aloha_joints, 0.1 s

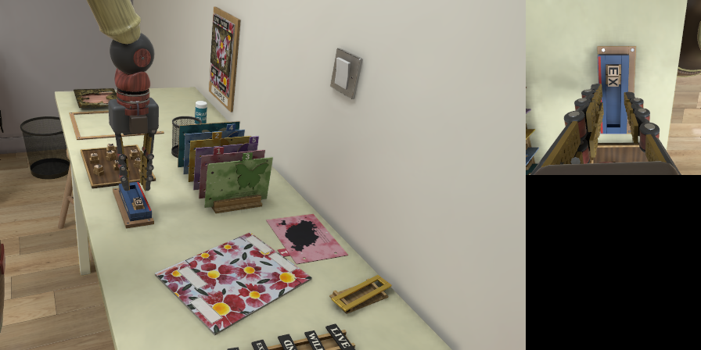R joints -17 9 42 104 0 24 104, 463 129 79, 1 0 -100, -100 -6 -1, 28. Torso joints 260. Camera 297 -796 596, 41 79 -46, 91 -40 11
[-0.292, 0.162, 0.738, 1.816, -0.008, 0.416, 1.812, 0.21, 0.260]

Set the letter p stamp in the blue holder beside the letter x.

[-0.411, 0.165, 0.703, 1.787, 0.006, 0.480, 1.773, 0.21, 0.260]
